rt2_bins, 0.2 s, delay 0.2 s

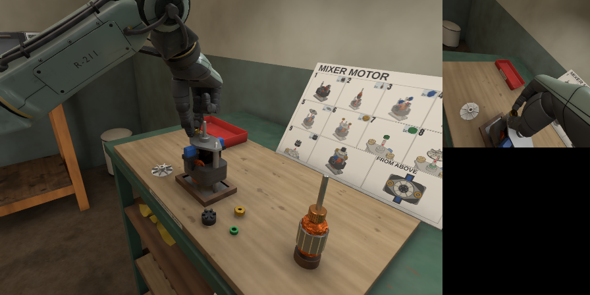R 620 157 156, 1 -1 -100, 64 77 0, 4, tips 20 39 148, 22 72 150, 8 53 80, -13 49 71. Camera 524 -346 350, 27 86 -43, 96 -29 2

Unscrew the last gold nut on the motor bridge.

0 127 128 128 127 129 166 255 128 128 128 128 128 128 128 129 127 128 129 127
